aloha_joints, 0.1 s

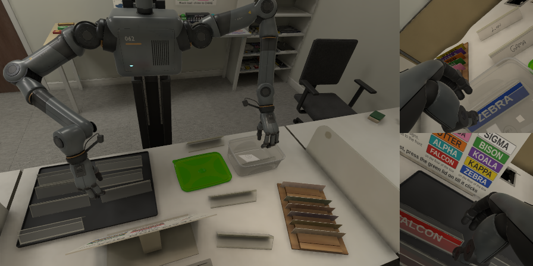R joints 18 67 -47 116 44 -52 54, 501 -228 86, -22 17 -96, 97 8 -21, 42, tips 17 18 124, 26 76 125, 6 76 124, -13 40 67. L joints 13 116 -68 117 -14 -9 122, 421 463 148, 0 1 -100, -100 -10 0, 31, tips 17 -23 123, 26 -70 125, 6 -70 125, -15 -71 121. Torso joints 700. Base. Camera 1024 0 814, -71 20 -68, 21 98 7
[0.232, 2.020, -1.179, 2.038, -0.248, -0.159, 2.121, 0.32, 0.017, -0.023, 0.123, 0.026, -0.070, 0.125, 0.006, -0.070, 0.125, -0.015, -0.071, 0.121, 0.312, 1.162, -0.819, 2.026, 0.764, -0.913, 0.938, 0.44, 0.017, 0.018, 0.124, 0.026, 0.076, 0.125, 0.006, 0.076, 0.124, -0.013, 0.040, 0.067, 0.700, 0.000, 0.000, 0.000]

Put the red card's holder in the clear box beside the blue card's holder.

[0.229, 2.019, -1.176, 2.039, -0.239, -0.164, 2.114, 0.32, 0.017, -0.024, 0.123, 0.025, -0.070, 0.125, 0.006, -0.070, 0.125, -0.015, -0.071, 0.121, 0.311, 1.162, -0.819, 2.026, 0.764, -0.913, 0.939, 0.44, 0.017, 0.017, 0.124, 0.026, 0.076, 0.125, 0.006, 0.076, 0.124, -0.013, 0.040, 0.066, 0.700, 0.000, 0.000, 0.000]
